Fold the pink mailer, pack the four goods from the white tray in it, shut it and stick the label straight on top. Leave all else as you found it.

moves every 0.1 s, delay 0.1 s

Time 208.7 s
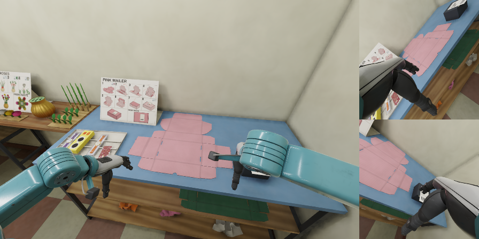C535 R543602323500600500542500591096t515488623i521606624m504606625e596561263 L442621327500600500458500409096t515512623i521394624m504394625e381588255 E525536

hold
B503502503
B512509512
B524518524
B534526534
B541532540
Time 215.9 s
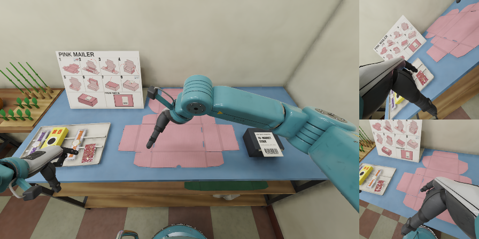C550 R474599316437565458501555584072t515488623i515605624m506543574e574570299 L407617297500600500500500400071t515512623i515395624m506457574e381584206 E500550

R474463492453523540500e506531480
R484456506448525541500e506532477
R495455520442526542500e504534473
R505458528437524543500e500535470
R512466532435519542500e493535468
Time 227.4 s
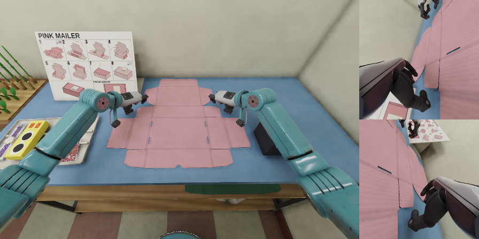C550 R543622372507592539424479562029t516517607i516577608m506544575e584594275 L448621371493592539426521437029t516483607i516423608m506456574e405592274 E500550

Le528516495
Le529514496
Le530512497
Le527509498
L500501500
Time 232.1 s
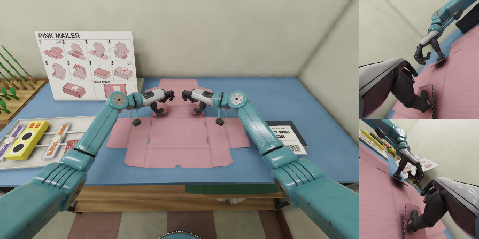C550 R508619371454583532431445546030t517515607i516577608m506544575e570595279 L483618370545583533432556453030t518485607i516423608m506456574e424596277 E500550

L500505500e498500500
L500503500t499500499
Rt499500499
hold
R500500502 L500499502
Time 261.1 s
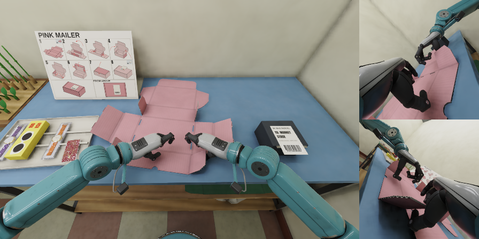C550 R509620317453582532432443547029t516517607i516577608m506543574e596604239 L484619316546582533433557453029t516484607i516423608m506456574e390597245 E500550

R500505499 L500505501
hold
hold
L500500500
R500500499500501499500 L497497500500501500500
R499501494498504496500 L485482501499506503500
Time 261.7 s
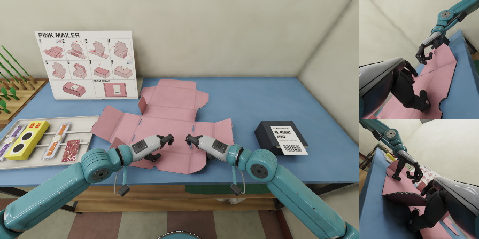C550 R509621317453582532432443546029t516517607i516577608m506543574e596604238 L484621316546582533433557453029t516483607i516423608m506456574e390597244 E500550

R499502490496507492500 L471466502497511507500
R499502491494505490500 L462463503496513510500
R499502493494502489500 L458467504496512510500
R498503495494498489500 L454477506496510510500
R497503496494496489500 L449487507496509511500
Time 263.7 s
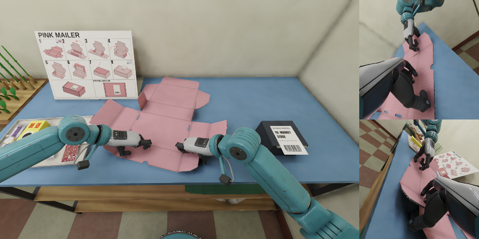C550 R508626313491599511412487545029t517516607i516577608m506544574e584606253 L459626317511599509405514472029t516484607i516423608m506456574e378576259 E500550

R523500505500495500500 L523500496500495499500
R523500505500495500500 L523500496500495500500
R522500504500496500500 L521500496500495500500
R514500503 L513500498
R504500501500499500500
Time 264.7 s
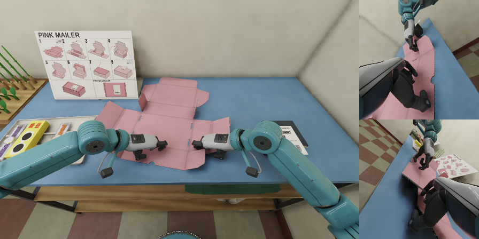C550 R522626315489599510408486537029t516516607i516577608m506543574e595601252 L472625315511599511408514463029t516484607i516423608m506456574e384582263 E500550

R499494499501510501500 L469462513501511495500
R498492499501509501500 L461470515500506497500
R495486499501507502500 L455479516
R492482499502506503500 L452485515
R489488497502505503500 L449492514500500500500
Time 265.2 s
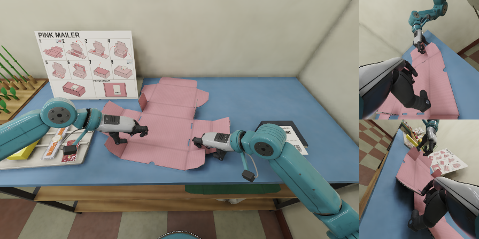C550 R521622315488598513415483550029t516516607i516577608m506543574e594603250 L455609322519598510405521477029t516484607i516423608m506456574e375569261 E500550

R486498495501504503500 L451501511
R482506495 L465516507
R482510496501501500500 L483529504
R488508498 L504531500
R496503499500500500500 L518526497
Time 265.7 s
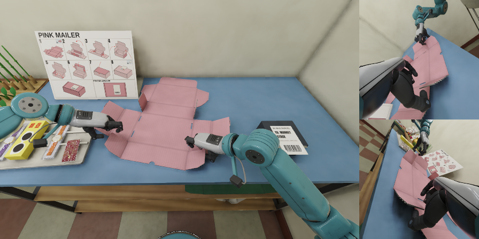C550 R513621313486598516419479555029t516516607i516577608m506543574e588606248 L435613326519598510405521477029t516484607i516423608m506456574e372567255 E500550

L516514497
L506505498
hold
hold
R489495502 L506496500
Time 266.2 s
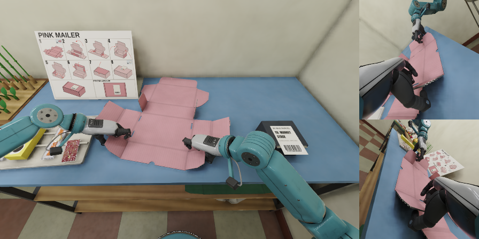C550 R512621313486598516419479555029t516516607i516577608m506543574e587607248 L440620325519598510405521477029t516484607i516423608m507456574e374571256 E500550

R478490504 L513493498
R473491505 L520494497e502499506
R476498504 L522499496
R484514503499498499500 L516513497500502502500
R492526501498497497500t501500500 L508526497499504503500
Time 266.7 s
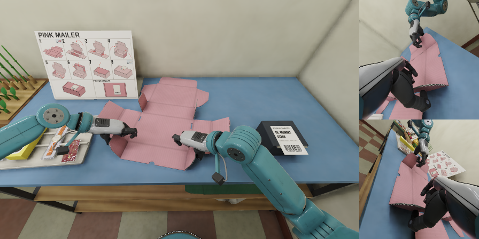C550 R502619315486598516419479555029t516516607i516577608m506543574e578608254 L447619324519598510405521477029t516484607i516423608m506456574e375571258 E500550

R494521500 L505521498t499500500
R496509500500498499500 L508509498
R507504500500497500500 L514504495500497501500
R518502501500496500500 L521502492500495500500
R515501500 L517501493m499501501
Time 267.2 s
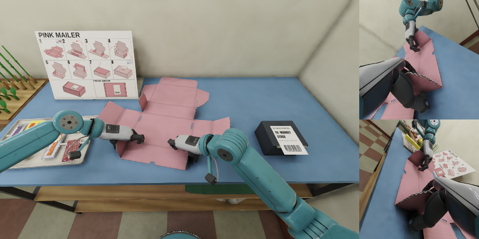C550 R500626315488598514415483551030t516516607i516577608m506544574e578608254 L452626323515598509404517479030t515485607i516423608m507456574e378575260 E500550

R506501500500499500500 Lt502498500
Rm500498501 Lt502498499
L502501499t503497499m500502501
R501501500t501502500 L504501499500499499500
R508501501500498501500 L510500496500497499500
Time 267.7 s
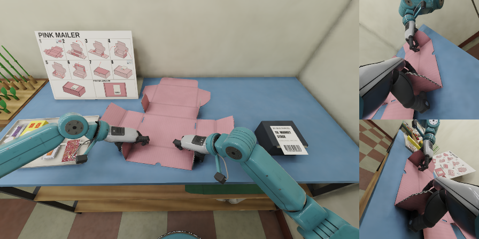C550 R504626315488598513414483548030t516515607i516577608m506544574e582607254 L456626322515598510404517477030t514485607i516423608m506456574e378575261 E500550

R516501501500496501500t501502499e513496496 L518501493500495499500t503497499
R520501501500496500500 L522501491500494499500
R519502501500496500500 L522501491500494500500
R519501501500495501500t501503499 L522501491500494499500t503497498
R520501501500495501500m501498501 L523500491500494499500
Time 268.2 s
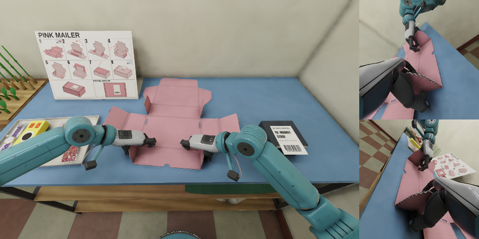C549 R512626316487598513411483542030t516516607i516577608m506544574e589604253 L463626319514598511406517470030t515484607i516423608m506456574e380578261 E500550

R520501501500496500500 L523500491499494499500
R519501500500496500500 L520500492500494499500t504497498
R520500500t501503498m500498501 L504499495
R522496500 L487495498m500503501
R524486500501503502500t500501499 L474485501500498498500
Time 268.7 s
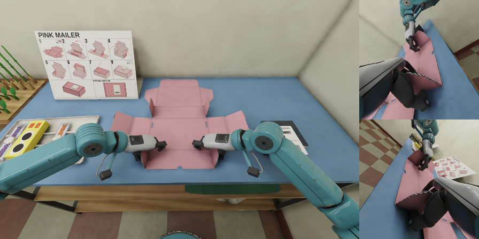C550 R523626316485598511408482534028t516518607i516577608m507545575e598600252 L472626314514598512409518463028t517482606i516423608m506455575e383582261 E500550

R523476501502506503500 L473476503501496497500t500501500m500505500
R509475501503506501500t500499500 L487475503503496499500m500506499
R489479499504504499500t500498501m500500499 L509478501504497500500t498502501m500500499
R479483500504503500500t500497501 L520483501504497500500t498502501m500498499
R477487501504505503500 L523488501504495498500t498502501
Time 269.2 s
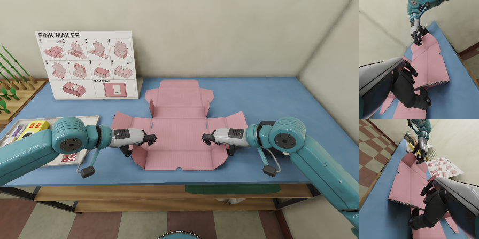C550 R528616316484597516410479539026t516518606i516577608m507542575e603596250 L466615315516597517411522460026t518482606i516423608m506459575e377576258 E500550

R476493501506507505500 L524493501506493496500
R476498501507509506500t499499500 L524498501507491494500t499501500e515521498
R478502500505506510500t499500500 L523502501505494490500
R480506499503502514500 L520506500503498486500
R484510500502501515500 L516510500502499485500
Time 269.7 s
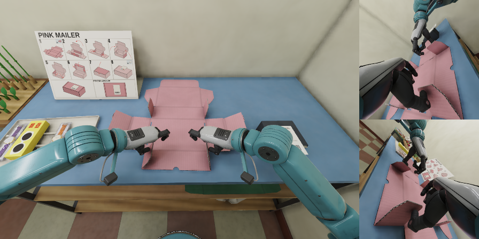C550 R515613317477593527418466547029t516516607i516577608m507543575e594603248 L478612316523593528419534453029t516484607i516423608m506456574e384585259 E500550

R488513500502501515500 L512513500502498485500
R494515500503501514500 L506515500503498486500
R500516500503502512500t501501500 L500515500503498488500t500499500
R502513500502502507500 L498513500502499493500
R501509500 L499510500
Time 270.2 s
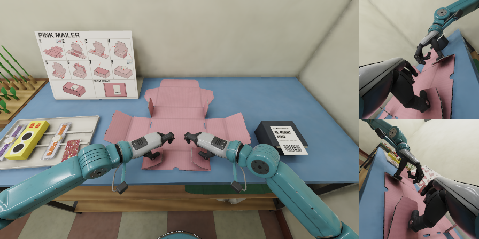C550 R509619317454583532431444546029t516516607i516577608m507543575e593606238 L484618316545583532432555453029t516484607i516423608m506456574e386591250 E500550

R500506500
Rt500499500 L500504500500500500500
hold
Rt500498500 Lt501502500
R499500500500499499500 L500501501500501501500
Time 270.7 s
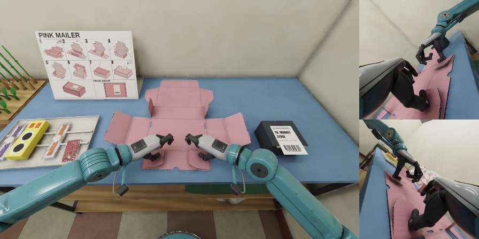C549 R509621317453582533432443547027t516518607i516577608m507543575e594606237 L484620316547582533433557453027t515482607i516423608m506456574e386592249 E500550

R497487499501495495500t500497500e499500510 L499489501500505505500
R495472497503491490500 L496474500500510510500
R495464497504490487500 L494465500499512513500
R495465496503489486500 L495466500499513514500
R490471494503489486500t500501500 L496471506499513514500
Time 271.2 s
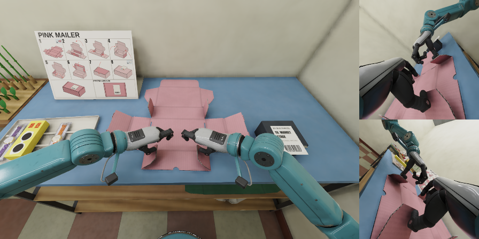C550 R508609315462587531419453535029t516516607i516577608m507543575e594604245 L482609316537589527419545463029t516484607i516423608m506456574e381581259 E500550

R483477492503489486500 L497477514498513514500
R475484488503490486500 L499486524498513514500
R472491487502490487500 L501493532499513514500
R481496491501494492500 L502496535499513514500
L502496535499513514500
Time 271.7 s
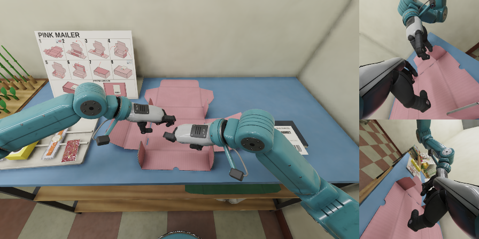C550 R498600310480593530405474516028t516517607i516577608m507543575e586600266 L480601327518597518404521484029t516484607i516423608m506456574e386568278 E500550

R500499499500499500500 L503496535499513514500
L502496533499511514500
L501497520499507509500
L500499507
hold
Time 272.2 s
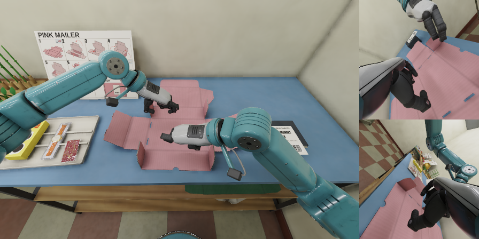C550 R497600310480593530405475516028t516517607i516577608m507543575e584599268 L481599342500599513400500503029t516484607i516423608m506456574e402561293 E500550

hold
R500501500
Lt500501503i500497505m500500504
Lt503508512i500488514m499497521
Lt499518516i502478516m498475542
Lt498523512i504477509m498452543
